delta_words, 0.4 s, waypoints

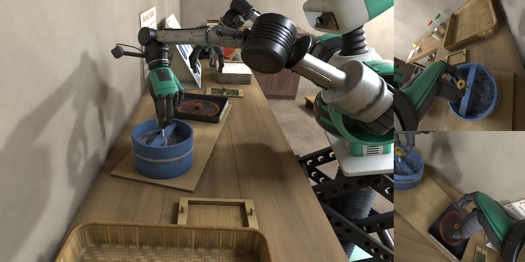R 43 273 962, 1 100 0, -100 1 2, 70, tips 15 4 124, 23 89 125, 7 89 125, -10 40 66, -21 39 59. L -88 338 688, -1 100 0, -42 -1 91, 18, tips 14 -30 124, 24 -64 125, 6 -62 125, -10 -42 56, -22 -42 51. Base. Camera 486, 1 48 88, 100 -2 0

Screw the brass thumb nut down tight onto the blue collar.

R right 0t500500500i500500500m500500500r500500500l500500500 L right 1 down 16 close 14t501485496i498509497m500507497r500500500l500500500
